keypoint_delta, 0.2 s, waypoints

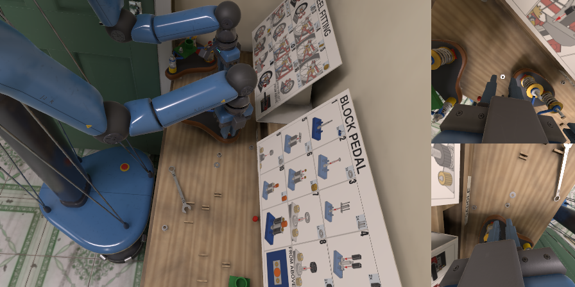R 117 732 492, 0 100 0, -91 0 -41, 15. L 113 740 742, 10 100 0, 47 -5 -88, 29. Base. Camera 865, 9 85 52, 99 -11 0

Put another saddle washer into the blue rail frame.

R499480498504501502496501498 L500500500 B501500500
